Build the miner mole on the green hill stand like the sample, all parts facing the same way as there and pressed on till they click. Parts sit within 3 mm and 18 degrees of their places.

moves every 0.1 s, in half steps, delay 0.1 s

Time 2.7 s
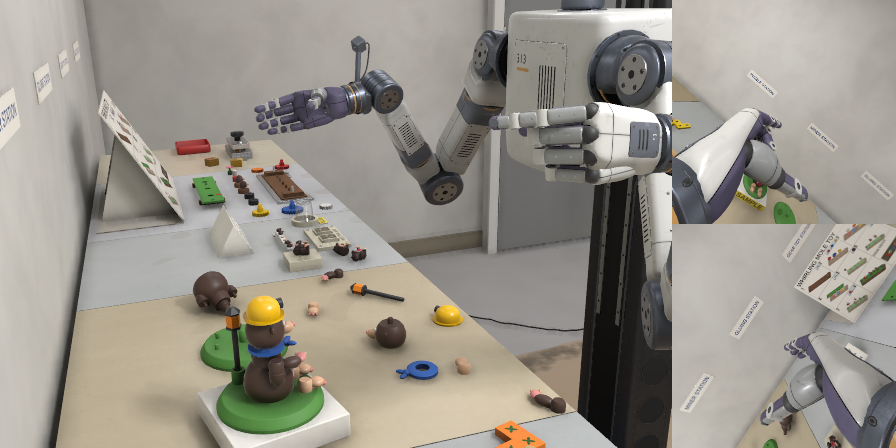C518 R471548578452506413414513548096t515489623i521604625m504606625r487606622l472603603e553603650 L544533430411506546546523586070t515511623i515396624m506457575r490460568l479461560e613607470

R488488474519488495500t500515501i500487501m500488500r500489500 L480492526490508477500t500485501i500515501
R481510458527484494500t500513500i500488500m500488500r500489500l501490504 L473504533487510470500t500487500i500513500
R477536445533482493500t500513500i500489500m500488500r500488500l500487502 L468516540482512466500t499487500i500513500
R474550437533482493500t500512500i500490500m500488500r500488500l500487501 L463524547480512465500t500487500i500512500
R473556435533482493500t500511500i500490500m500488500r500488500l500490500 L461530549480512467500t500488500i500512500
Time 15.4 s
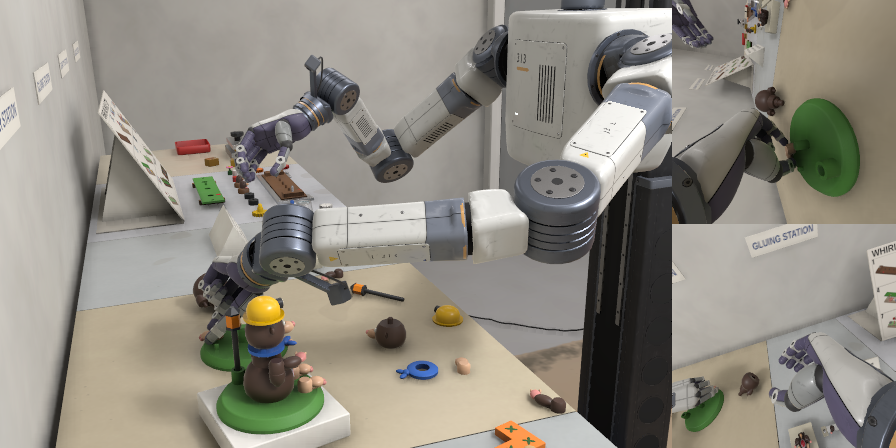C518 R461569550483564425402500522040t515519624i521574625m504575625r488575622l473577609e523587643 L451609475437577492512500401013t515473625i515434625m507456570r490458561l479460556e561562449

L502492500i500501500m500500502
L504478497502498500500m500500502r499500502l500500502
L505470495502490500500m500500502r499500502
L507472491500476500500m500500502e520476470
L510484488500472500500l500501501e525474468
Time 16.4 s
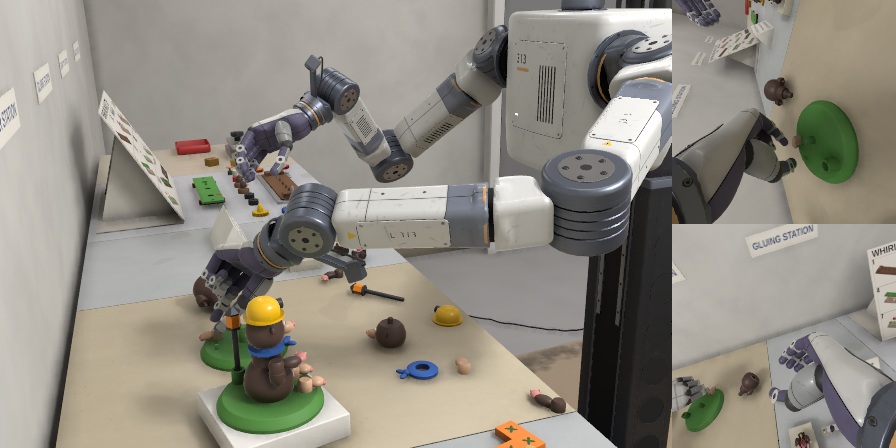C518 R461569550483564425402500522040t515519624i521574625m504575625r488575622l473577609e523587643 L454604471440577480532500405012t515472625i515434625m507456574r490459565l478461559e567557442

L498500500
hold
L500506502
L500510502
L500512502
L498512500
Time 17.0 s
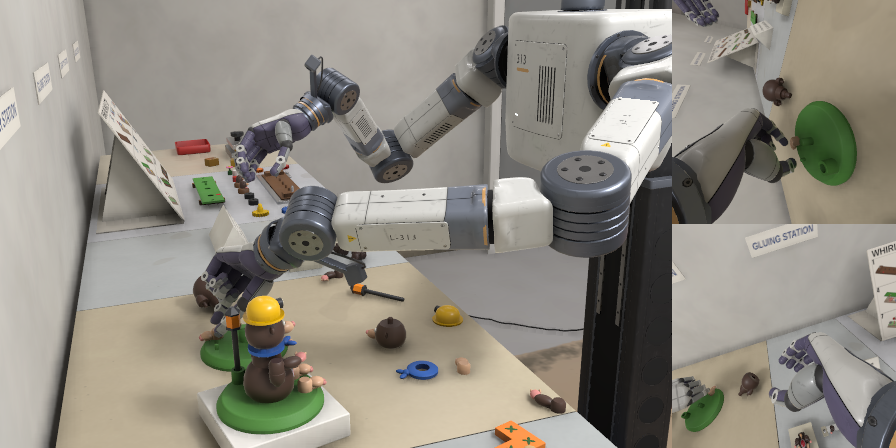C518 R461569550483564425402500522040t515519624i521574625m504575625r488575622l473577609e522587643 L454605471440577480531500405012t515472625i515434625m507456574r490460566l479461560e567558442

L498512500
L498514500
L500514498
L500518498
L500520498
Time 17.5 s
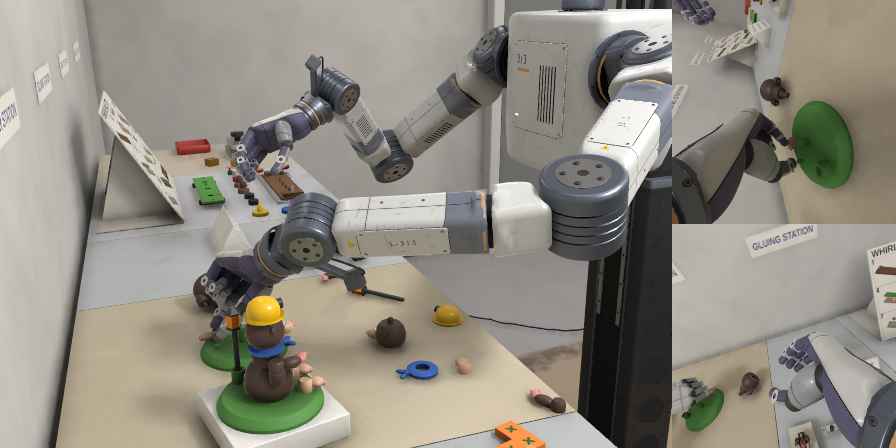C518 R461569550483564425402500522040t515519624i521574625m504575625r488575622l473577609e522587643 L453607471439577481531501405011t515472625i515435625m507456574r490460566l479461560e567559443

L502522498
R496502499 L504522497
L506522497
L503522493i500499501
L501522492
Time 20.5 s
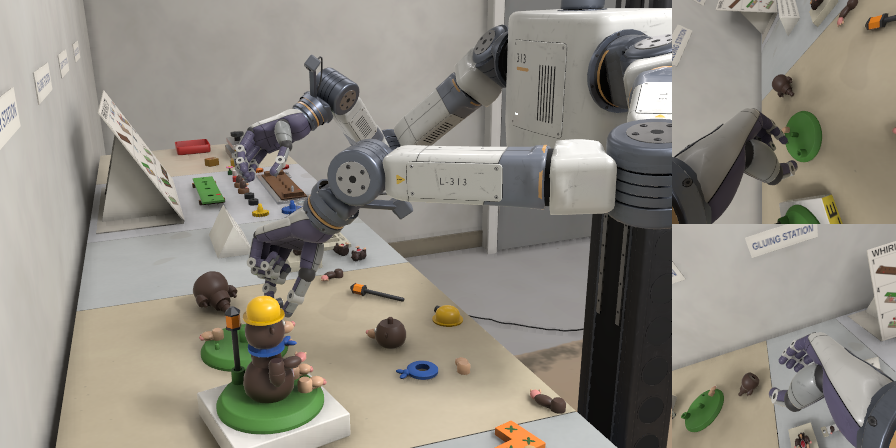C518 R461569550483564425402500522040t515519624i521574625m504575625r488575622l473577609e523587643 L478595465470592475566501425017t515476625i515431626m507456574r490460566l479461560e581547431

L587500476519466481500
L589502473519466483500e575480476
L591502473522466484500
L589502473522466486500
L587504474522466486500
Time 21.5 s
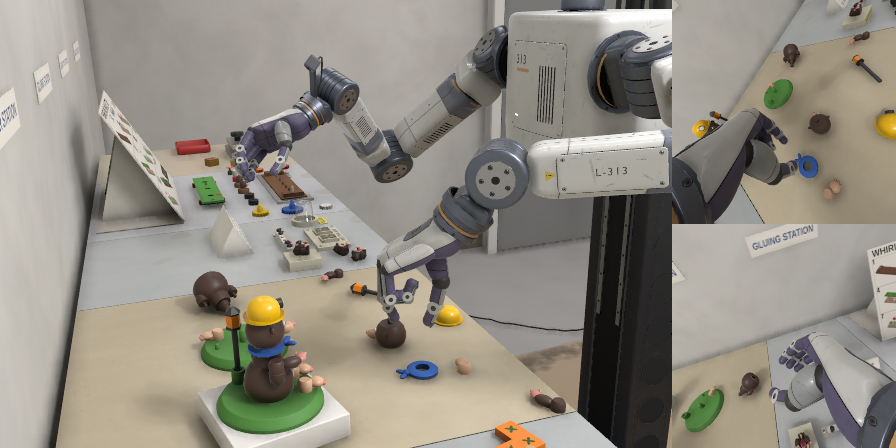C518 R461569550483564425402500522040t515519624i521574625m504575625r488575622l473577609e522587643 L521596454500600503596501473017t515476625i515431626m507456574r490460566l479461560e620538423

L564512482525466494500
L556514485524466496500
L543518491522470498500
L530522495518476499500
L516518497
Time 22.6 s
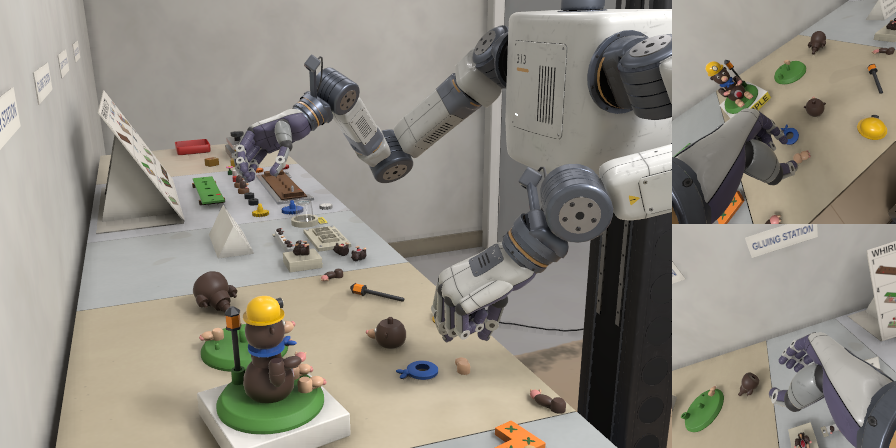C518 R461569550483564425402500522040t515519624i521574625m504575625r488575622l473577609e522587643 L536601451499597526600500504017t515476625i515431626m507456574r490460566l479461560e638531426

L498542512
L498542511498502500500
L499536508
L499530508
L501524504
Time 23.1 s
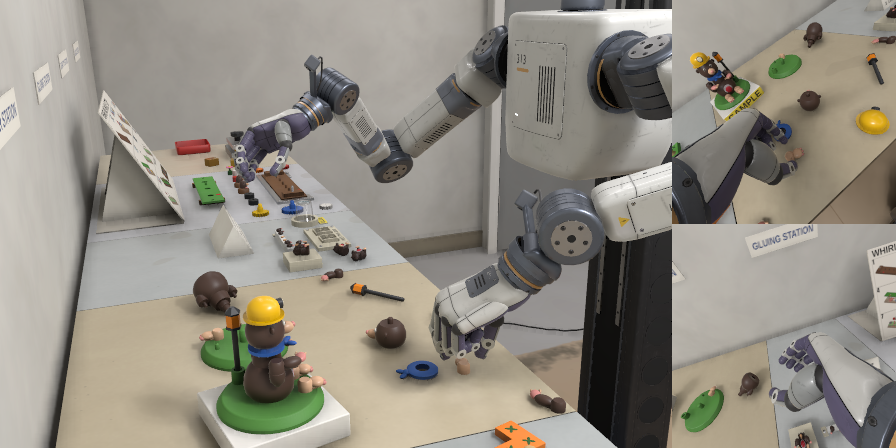C518 R461569550483564425402500522040t515519624i521574625m504575625r488575622l473577609e522587643 L535610453499597526600500503017t515476625i515431626m507456574r490460566l479461560e635534425

L500518502
L500510500
hold
L500504502
Lt501493500i500506500
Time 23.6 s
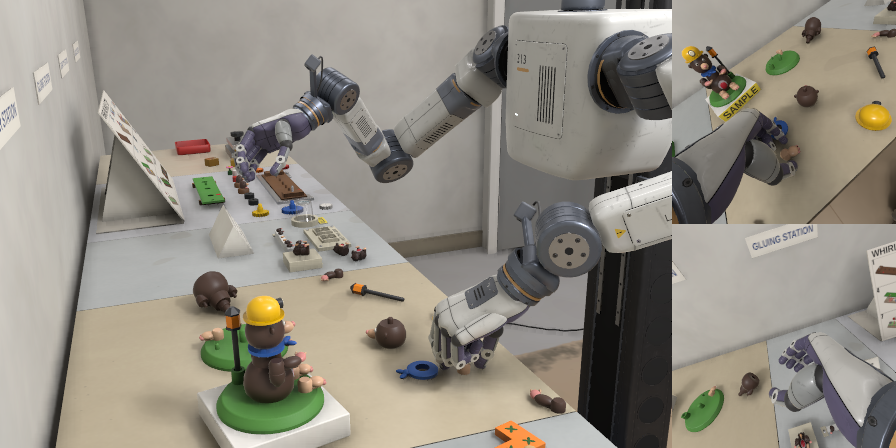C518 R461569550483564425402500522040t515519624i521574625m504575625r488575622l473577609e522587643 L535613454499597525600500503017t515476625i515431626m507456574r490460566l479461560e634535425

Lt500493500
Li500506500
Lt500493500i500506500
L498504500i500506500
Lt500493499i501506500
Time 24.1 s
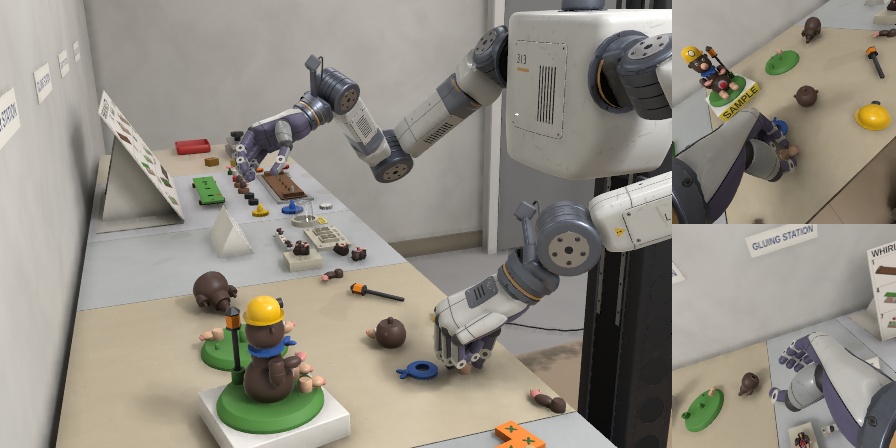C518 R461569550483564425402500522040t515519624i521574625m504575625r488575622l473577609e522587643 L536613454500597525600500503009t515472625i515439626m507456574r490460566l479461560e634535425

Lt500492499i501507500
Lt500492499i501506500
Lt500495499i501504499
Lt500491497i501508496m500500498r500499498l500500498
Lm500500497r500500497
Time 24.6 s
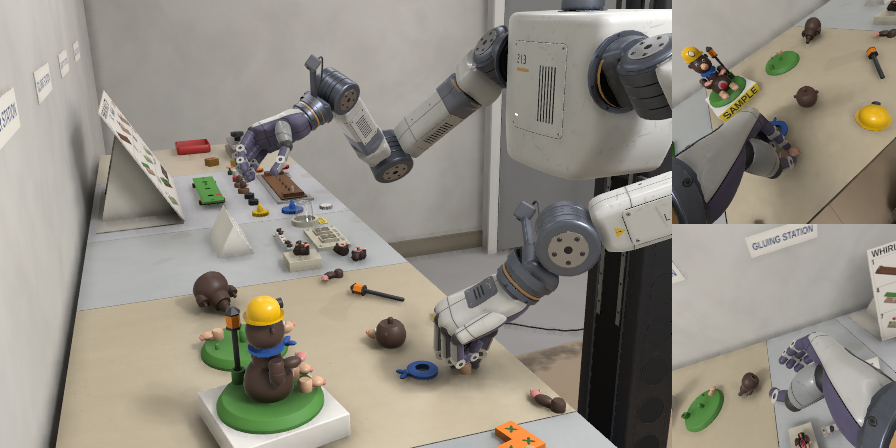C518 R461569550483564425402500522040t515519624i521574625m504575625r488575622l473577609e522587643 L535613454499597525600500503003t515468625i516444627m507456574r490460566l479461560e634535425

Lt500488497i501510497m500500497l501500497
L500502500i501509498m500500497r500500497
L500492500m500500497r500500497l501499497
L498480500
L498468500m500500497r500500497l500500498
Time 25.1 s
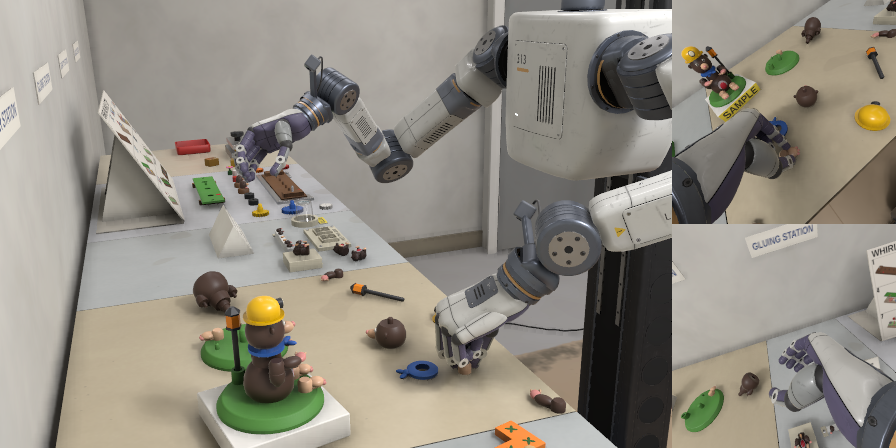C518 R461569550483564425402500522040t515519624i521574625m504575625r488575622l473577609e522587643 L535612454500597525600500503002t515467625i516444626m507456569r490460562l479460556e634535425

L500466500m500500497l500500498
L502466500
L500466500t502491497m500499498r500499498l500499498
L500476500
hold
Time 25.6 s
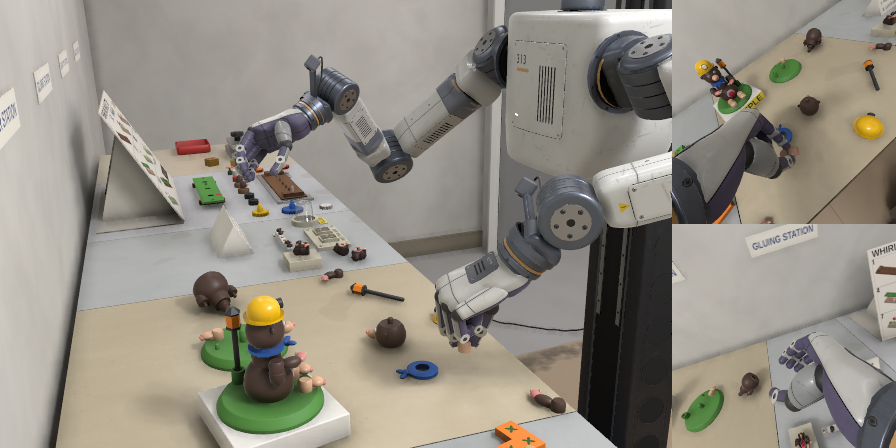C518 R461569550483564425402500522040t515519624i521574625m504575625r488575622l473577609e522587643 L535604454499597525600500503002t515467625i516444626m507455565r490460558l478459553e637533425

Lr500498499
hold
hold
L486492502502490500500
L470486505502478500500
R500500500 L455484507502468500500
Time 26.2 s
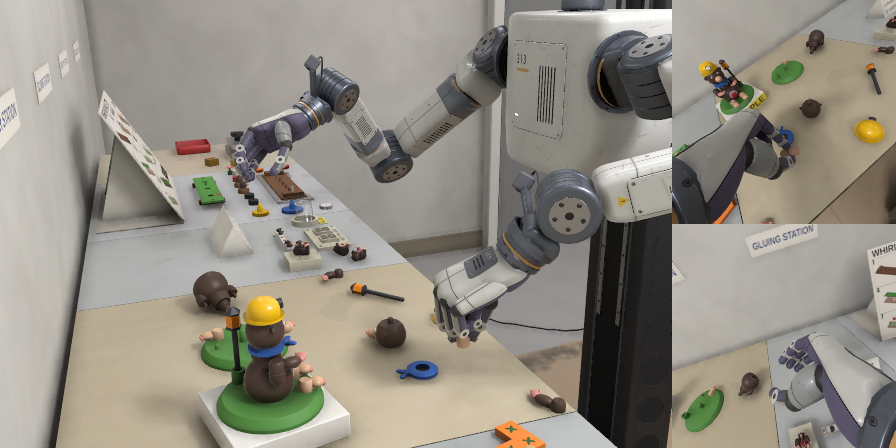C518 R461569550483564425402500522040t515519624i521574625m504575625r488575622l473577609e522587643 L534603454498597526600500506002t515467625i516444626m507455565r490458557l478459552e637532425

L447490509500462500500
L439494510500460502500
L433494511500458502500e436524490
L427496510502458502500
L423496511502458502500
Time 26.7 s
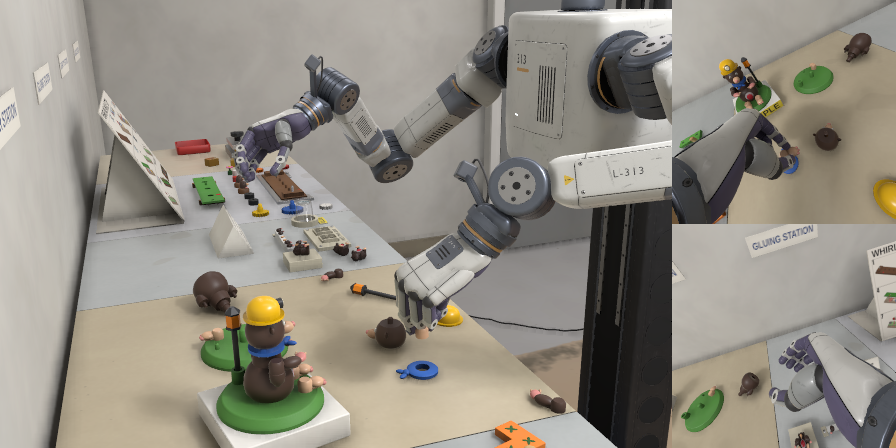C518 R461569550483564425402500522040t515519624i521574625m504575625r488575622l473577609e522587643 L520600456490596525593500537002t515467625i516444626m507455565r490458557l478459552e626538423

L421500513502458502500
L419498513500458502500
L419498513500458502500
L417500513500458500500t501491498i502511496
L415500514500458500500
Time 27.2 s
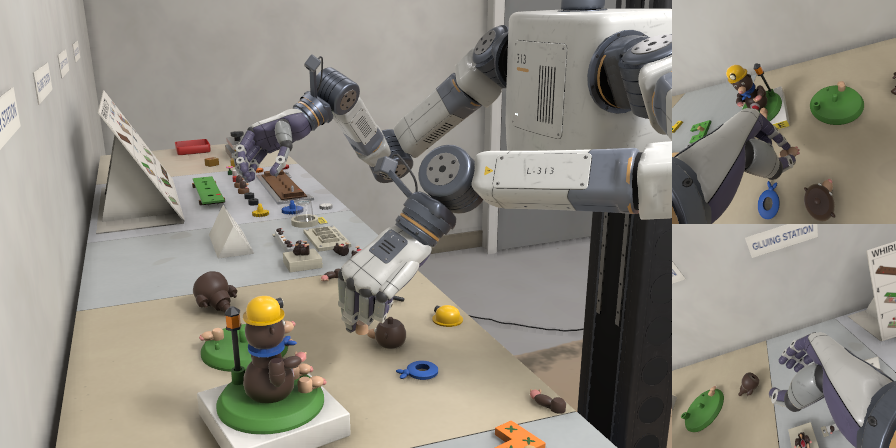C518 R461569550483564425402500522040t515519624i521574625m504575625r488575622l473577609e522587643 L500600459481596521574500567002t515467625i516444626m507455565r490458557l478459552e604546425

L415500516500458502500
L415500516500458502500e397518541
L419502513500460502500
L419502513500460502500
L421504515500460502500
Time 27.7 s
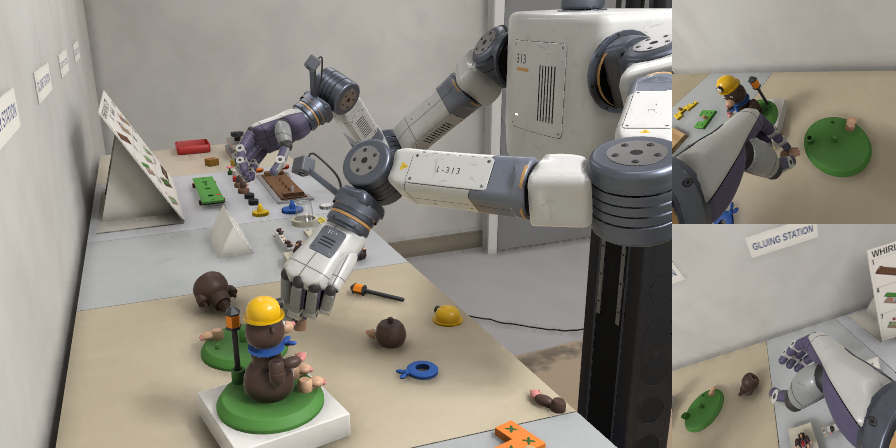C518 R461569550483564425402500522040t515519624i521574625m504575625r488575622l473577609e522587643 L479600462474595514547500588003t515468625i516445626m507455565r490458557l478459552e578552434

L425504514500458502500
L427504512500458502500
L431506511498458502500
L437506510498458502500
L445510511498458502500
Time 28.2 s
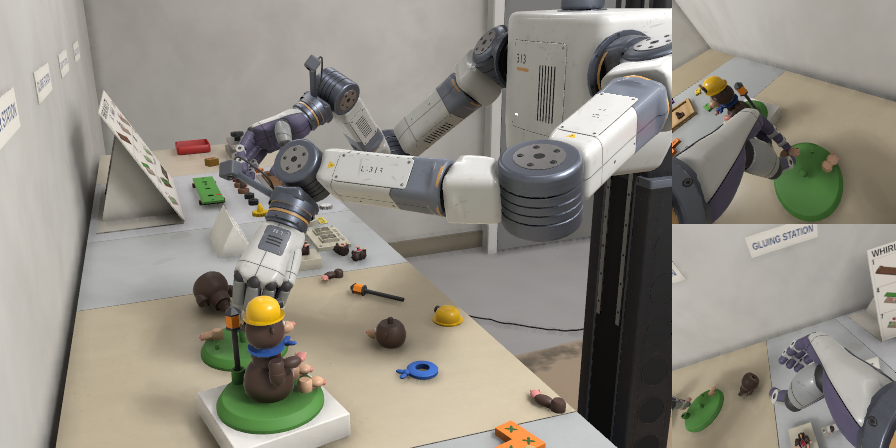C518 R461569550483564425402500522040t515519624i521574625m504575625r488575622l473577609e523587643 L461601465469595504514500599003t515468625i516445626m507455565r490458557l478459552e557556450

L455514509500460502500e440492577
L467520507500468502500e452496567
L476520504498474502500t502489497i501509497
L490516502
L496508501500494500500
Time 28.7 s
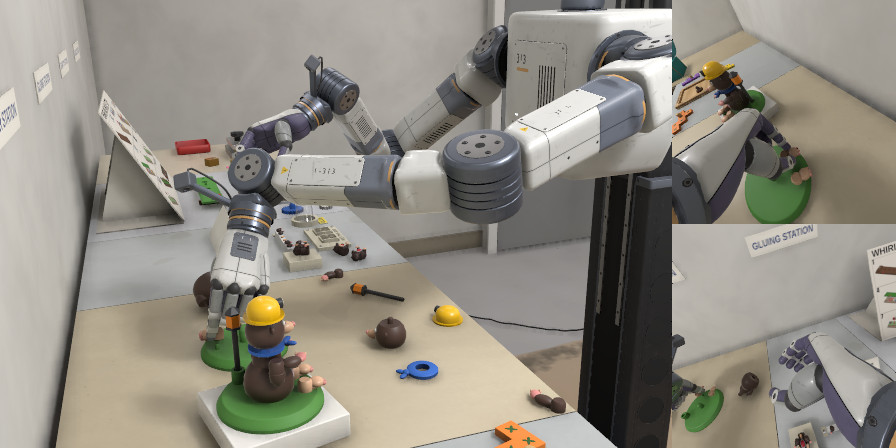C518 R461569550483564425402500522040t515519624i521574625m504575625r488575622l473577609e522587643 L452605466468595495485500599003t515468625i516445626m507455565r490458557l478459552e544555467

hold
L500500500500500500500
hold
L500500500
L498502498499498496500
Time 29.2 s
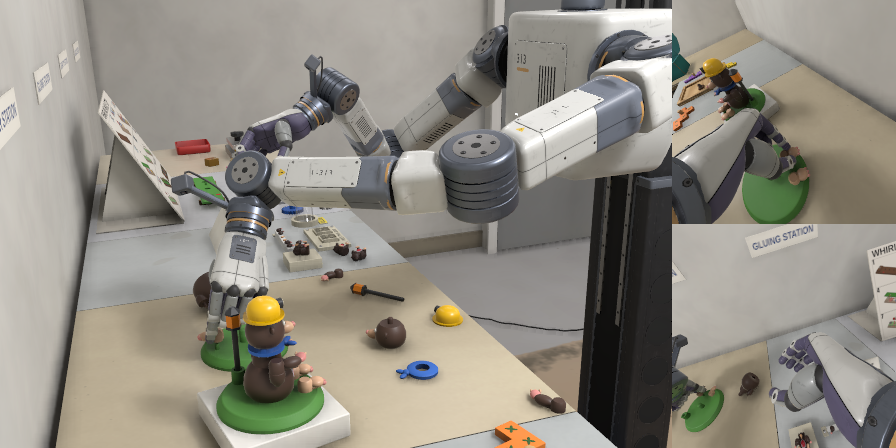C518 R461569550483564425402500522040t515519624i521574625m504575625r488575622l473577609e522587643 L452606466468595495484500599003t515468625i516445626m507455565r490458557l478459552e543556469

L498506498
L498508500
L500508500
L501504496
L501502496
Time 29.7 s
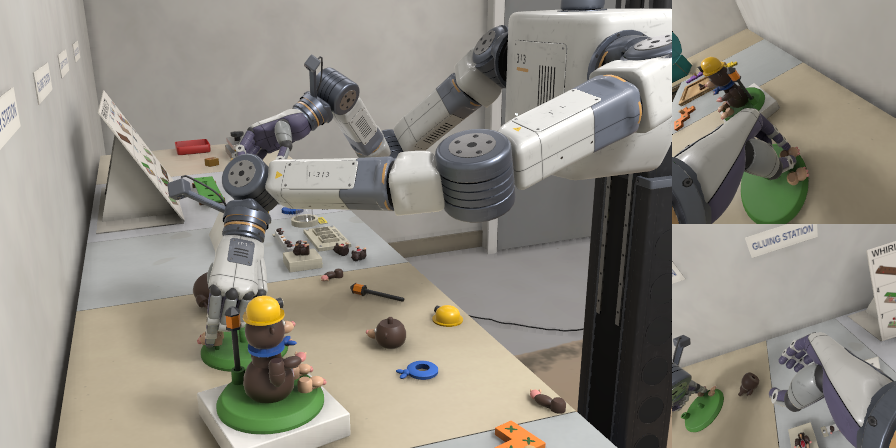C518 R461569550483564425402500522040t515519624i521574625m504575625r488575622l473577609e522587643 L451607466470595494484501599003t515468625i516445626m507455565r490458557l478459552e542556471

L500502500
L499504504
L499504506
hold
L500502500
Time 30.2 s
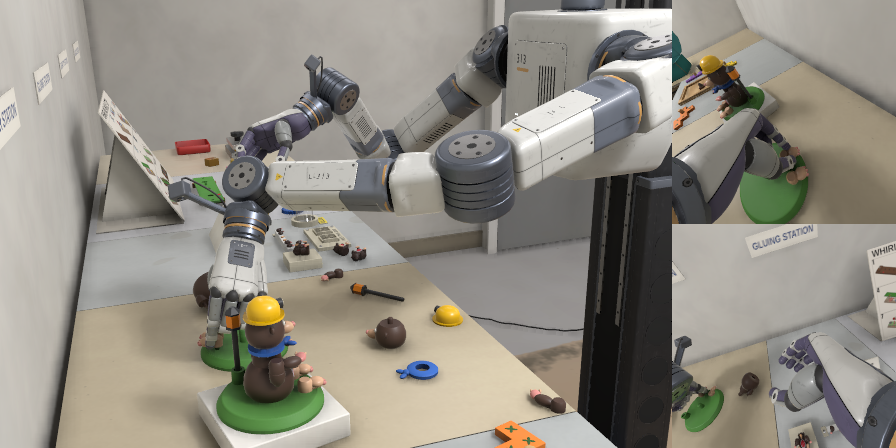C518 R461569550483564425402500522040t515519624i521574625m504575625r488575622l473577609e522587643 L452608466470595494484501599003t515467625i516445626m507455565r490458557l478459552e542556471

L499502496
hold
L499502496
L500502500
L500504500
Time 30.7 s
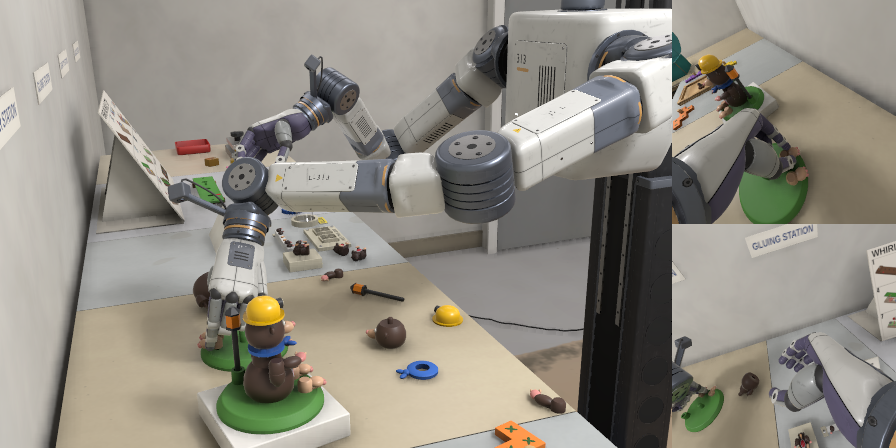C518 R461569550483564425402500522040t515519624i521574625m504575625r488575622l473577609e523587643 L451608466470595494484501599003t516467625i516445626m507455565r490458557l478459552e542556471

L500504502
L500504500
hold
hold
hold
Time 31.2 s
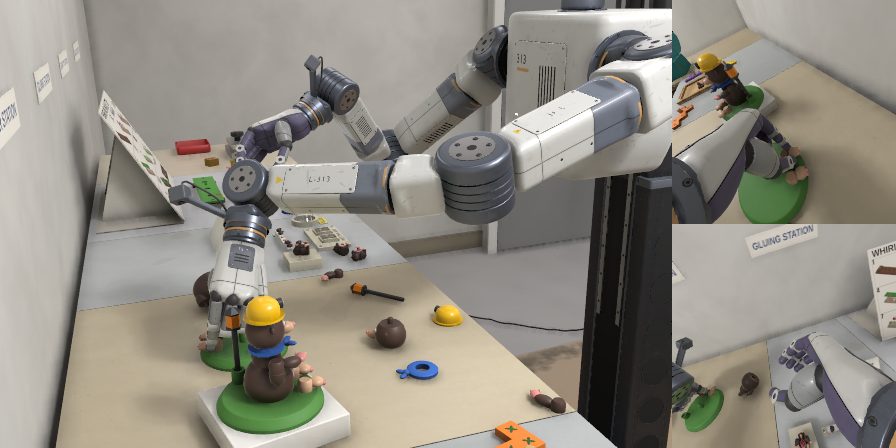C518 R461569550483564425402500522040t515519624i521574625m504575625r488575622l473577609e522587643 L452609466470595494484501599003t516467625i516445626m507455565r490458557l478459552e542557471

Lt501495499i501505499
Lt501500500i500501500
Lt500502500i500498500
Lt500504500i500496500
Lt500508499i499487499m500500502r500500502l500500502
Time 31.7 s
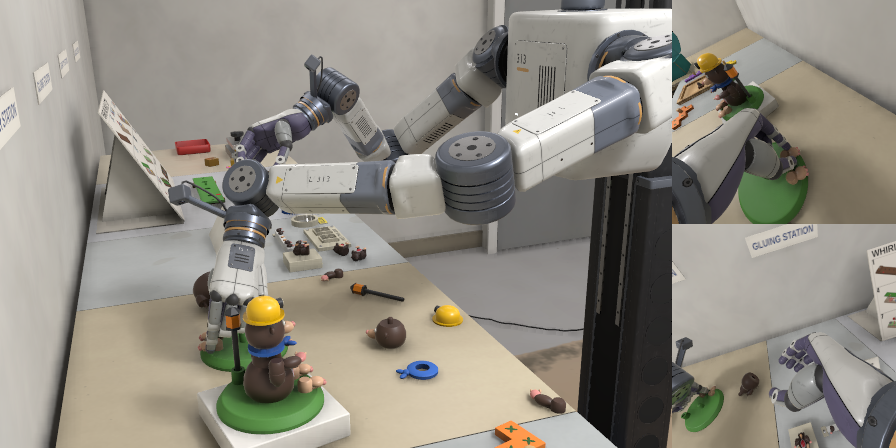C518 R461569550483564425402500522040t515519624i521574625m504575625r488575622l473577609e522587643 L452609466470595494484501599005t516469625i516443626m507455565r490458557l478459552e542557471

Lt500506499i499490499m500502504l500500503
Lt499501499i499494499m500501503r500502506l500501503
Lt499498500m500502505r500502505l500500503
L500492500502502498500t499497500i500501500r500501504l500500502
L500478498501506494500m500501504r500500502l500500502
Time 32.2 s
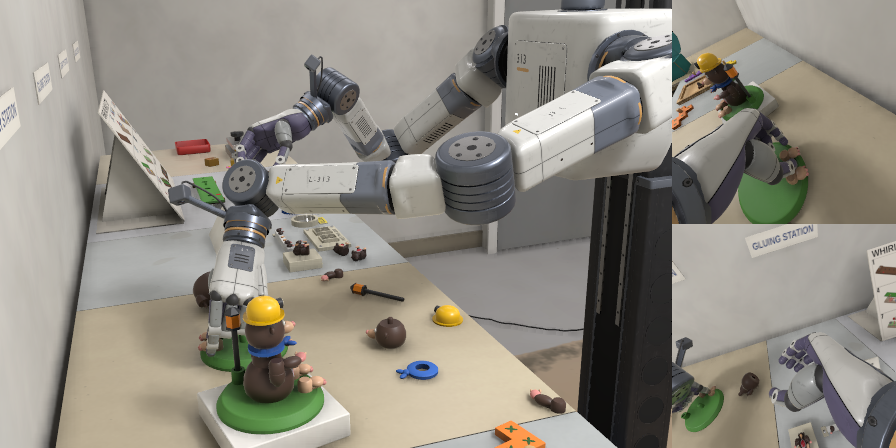C518 R461569550483564425402500522040t515519624i521574625m504575625r488575622l473577609e522587643 L452609466470595494484501599013t515473624i515433625m507457570r490460563l478460556e542557471

L501470494502512488500t500499500r500500502
L500476490501522482500i500501500m499499502l500500501
L502486486502526477500r500500502l501500501
L501494482501526480500
L502498486502518486500m500499501
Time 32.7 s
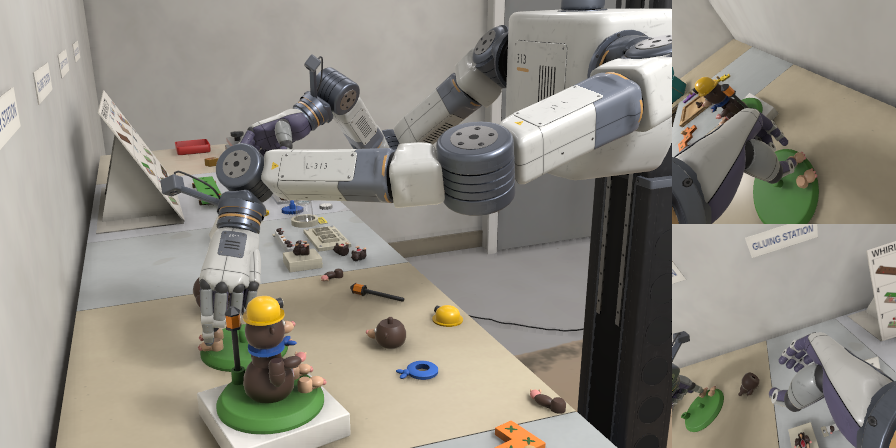C518 R461569550483564425402500522040t515519624i521574625m504575625r488575622l473577609e523587643 L452604464482598499499500600011t515472624i515434625m506457573r490460566l478460558e542553470

L503500491l500501501
hold
hold
hold
L500506498
L499510496
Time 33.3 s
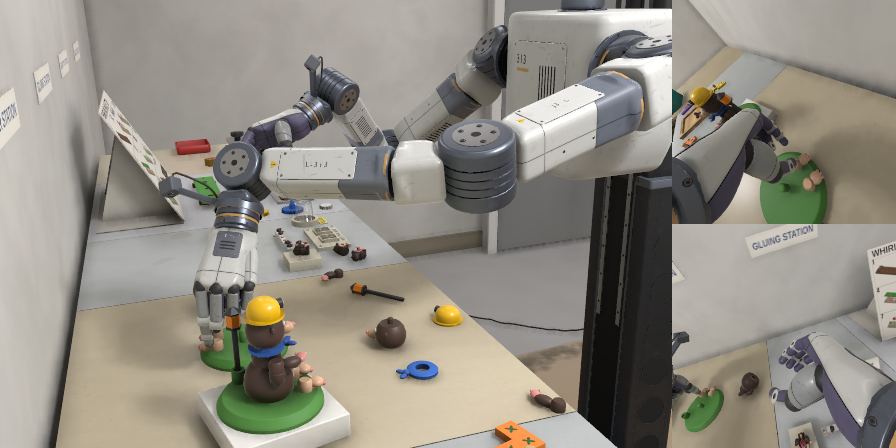C518 R461569550483564425402500522040t515519624i521574625m504575625r488575622l473577609e522587643 L453604462487599501505500600011t515472624i515434625m506456574r490460566l478461559e542552469

L499514496
L500512498
L500514500
L500514502
L500520500
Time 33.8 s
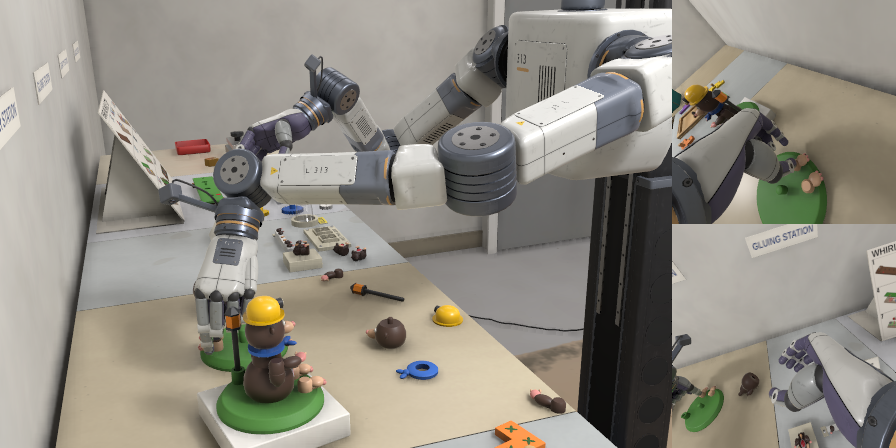C518 R461569550483564425402500522040t515519624i521574625m504575625r488575622l473577609e522587643 L453606462486599501504500600011t515471624i515434625m506456574r490460566l478461559e542553469

L500522500
L500526498
L502530498t501502501
L504530497t501503501
L506530499t501504502
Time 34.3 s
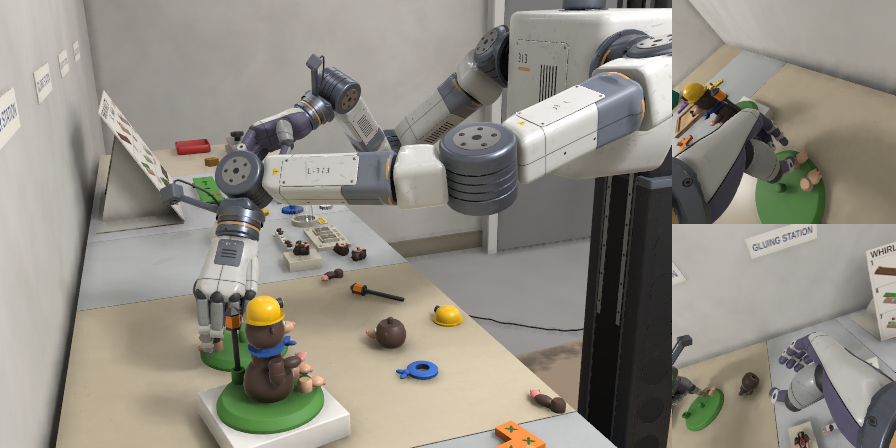C518 R462569550483564425402499522040t515519624i521574625m504575625r488575622l473577609e523587643 L453607462485599501505499600009t515469623i515434625m506456574r490460566l478461559e542554469

L502530500t500505502
L496530501t499506502
L491530497t499508502
L491530493t499509502
L496530488
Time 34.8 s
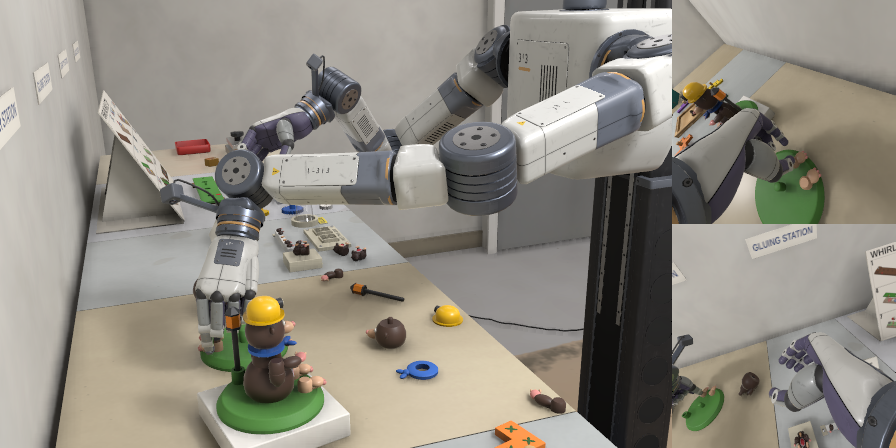C518 R462569550483564425402499522040t515519624i521574625m504575625r488575622l473577609e523587643 L452607463486599501505499600008t514468623i515434625m506456574r490460566l478461559e542554470

L502530488t502509503
L505530493e507504493
L506528499t503507502
L503514504t502506501
L500498502
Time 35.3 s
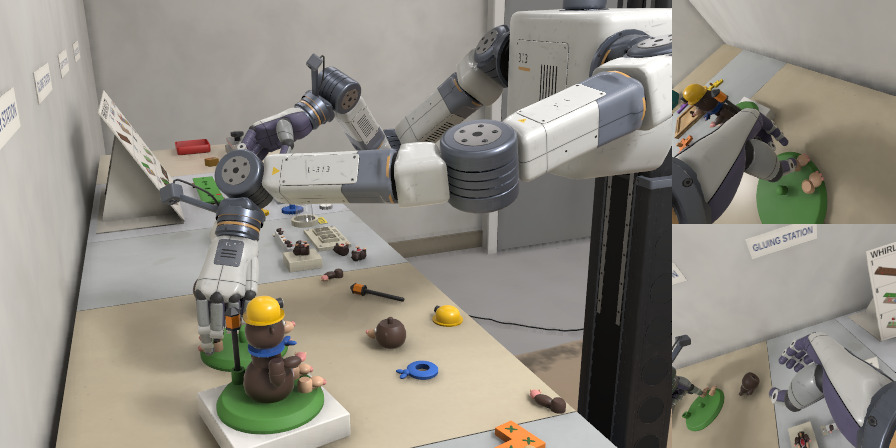C518 R462569550483564425402499522040t515519624i521574625m504575625r488575622l473577609e523587643 L453606461486599502505499600012t516472625i515434625m506456574r490460566l478461559e542553469

L498480502
L498464502
L500466502t499497499
Lt499495499
Lt499494499
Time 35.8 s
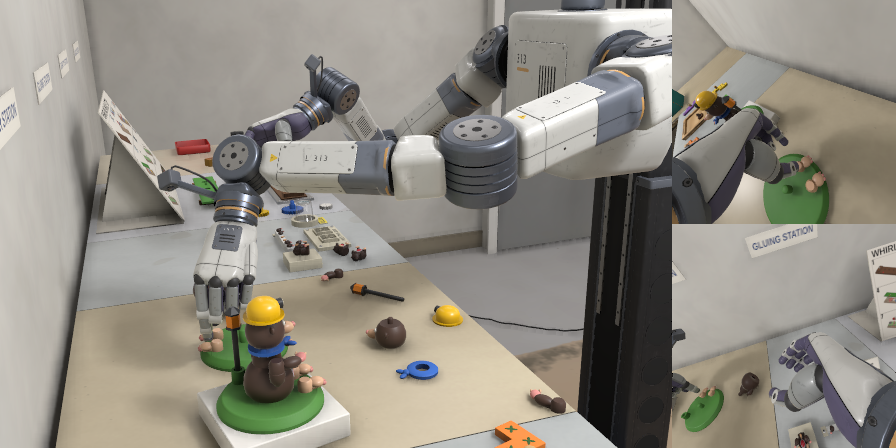C518 R461569550483564425402500522040t515519624i521574625m504575625r488575622l473577609e522587643 L453601462486599501504500600016t516476625i515434625m506456574r490460566l478461559e542551468

hold
hold
L500468500
L500434500
L498398500
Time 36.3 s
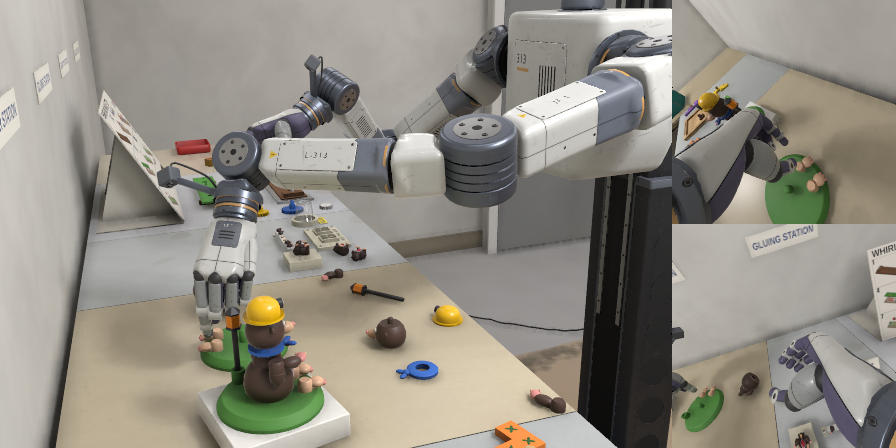C518 R461569550483564425402500522040t515519624i521574625m504575625r488575622l473577609e523587643 L453598462486599501504500600012t515472625i515434625m506456574r490460566l478461559e542550468

L500388500
L500382500e493438495
L500384500e494434499
L500394500
L500412500
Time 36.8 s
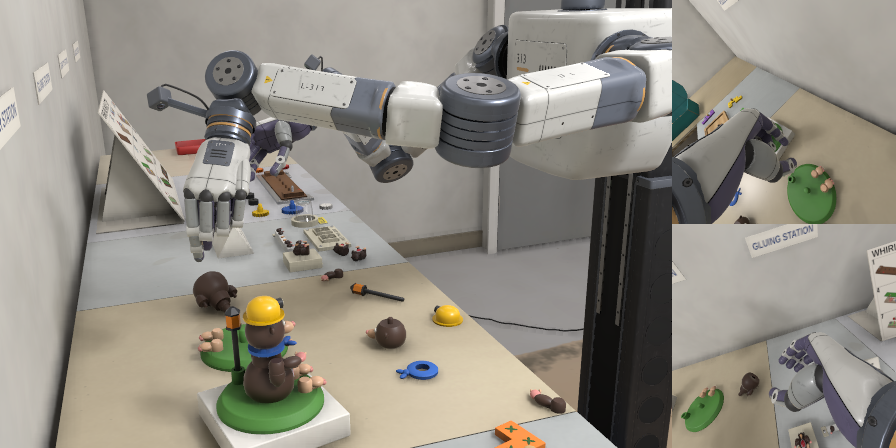C518 R461569550483564425402500522040t515519624i521574625m504575625r488575622l473577609e523587643 L453573462486599501504500600011t515472625i515434625m506456574r490460566l478461559e541537466

L500446500
hold
L500500500
hold
hold
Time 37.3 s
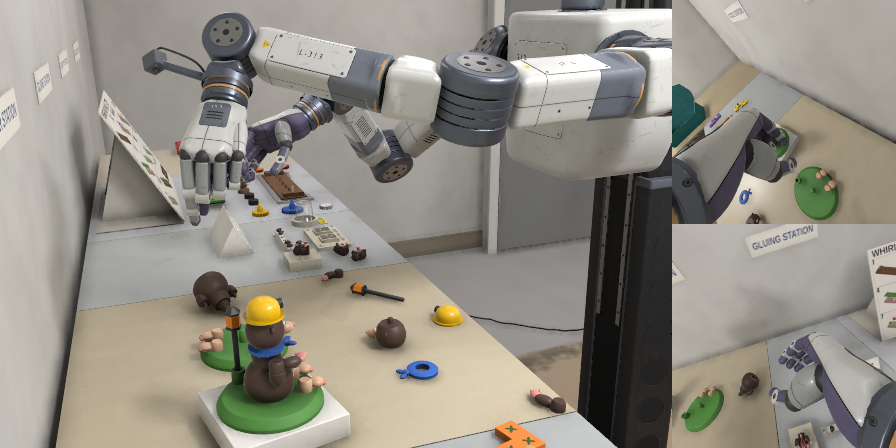C518 R461569550483564425402500522040t515519624i521574625m504575625r488575622l473577609e522587643 L453561462487599501504500600011t515472625i515434625m506456574r490460566l478461559e540531467

B500504504
B500514516
B500529532
B501543548
B503555560
B506561568
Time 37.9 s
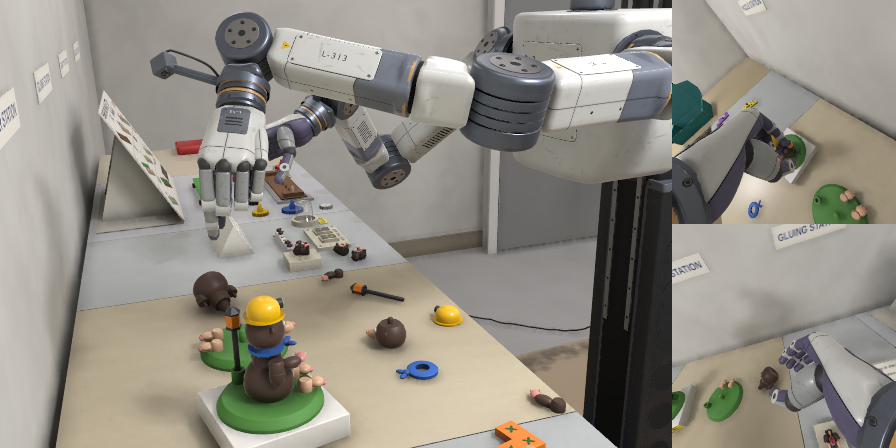C518 R465569529489564424401500514040t515519624i521574625m504575625r488575622l473577609e520587626 L464561441487599499497501600011t515472625i515434625m506456574r490460566l478461559e551531452

B508560567
B510555563
B511546553
B509533539
B506518523
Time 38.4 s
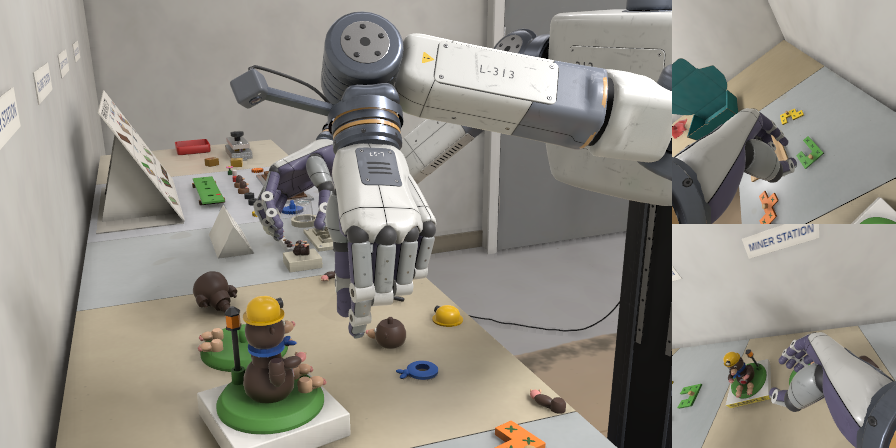C518 R485569466506565424400500491040t515519624i521574625m504575625r488575622l473577609e515587574 L504561380487599497474499597011t515472625i515434625m506456574r490460566l478461559e585531411

hold
hold
hold
hold
hold
